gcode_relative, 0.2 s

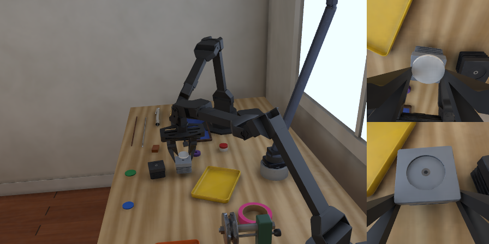R 320 -114 44, 6 60 -80, 99 -11 -1, 59. L 325 -49 115, -2 -31 -95, 100 -3 -1, 37. Camera 456 1008 689, -12 -91 -40, -99 16 -6

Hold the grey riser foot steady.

T1 G91 G1 X-0.6 Y4.0 Z-14.4 A-0.2 B0.0 C0.5 S54.6
T2 G91 G1 X-2.3 Y-11.7 Z-8.6 A-0.1 B-0.1 C-0.2 S35.0
